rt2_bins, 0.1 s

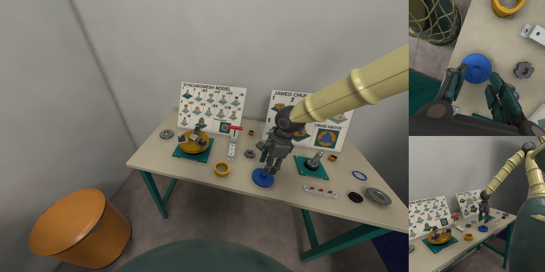R 512 -256 100, 1 1 -100, 100 -8 0, 50. Base. Camera 135 1 567, 77 3 -64, 3 -100 0

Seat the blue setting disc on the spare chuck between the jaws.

0 128 128 127 128 128 129 142 128 128 128
